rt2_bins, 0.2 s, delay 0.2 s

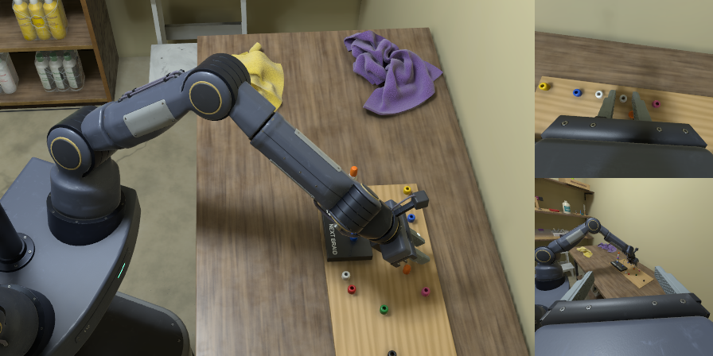R 359 -315 394, 34 93 -14, 92 -29 27, 110. L 736 262 55, 58 30 -76, 45 -89 -1, 29. Base. Camera 691 -465 1176, -21 56 -80, 94 35 0

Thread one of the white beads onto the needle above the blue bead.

0 128 128 128 128 128 128 0 131 129 118 128 128 128 188 128 128 128
